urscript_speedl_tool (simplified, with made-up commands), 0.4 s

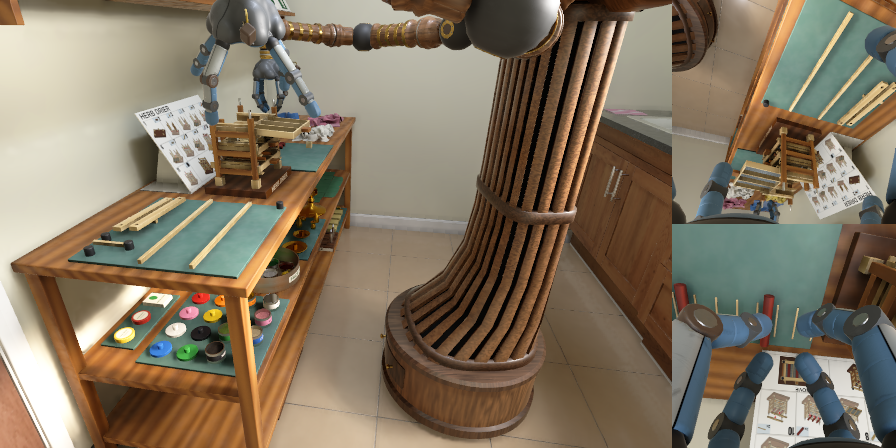R -256 272 1606, 0 100 -1, -73 0 -68, 38, tips 0 -29 179, 29 0 179, 0 29 178, -29 0 178. L -161 115 782, -6 97 25, -54 18 -82, 180, tips 0 100 179, 146 0 157, 0 -99 179, -146 0 158. Base. Camera 1302, 0 44 90, 100 0 0

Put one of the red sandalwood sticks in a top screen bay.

right: speedl(in_tool([-0.061, -0.002, 0.079, 0.00, 0.01, 0.14]), a=5)
right: rq_move(206)
right: set_thumb([0.000, 0.000, 0.000])
right: set_index([0.000, 0.000, 0.000])
right: set_middle([0.000, 0.000, 0.000])
right: set_ring([0.000, 0.000, 0.000])
left: speedl(in_tool([0.000, 0.000, 0.000, 0.00, 0.00, 0.00]), a=5)
left: rq_move(20)
left: set_thumb([0.000, 0.000, 0.000])
left: set_index([0.000, 0.000, 0.000])
left: set_middle([0.000, 0.000, 0.000])
left: set_ring([0.000, 0.000, 0.000])
set_base([0.000, 0.000, 0.000])
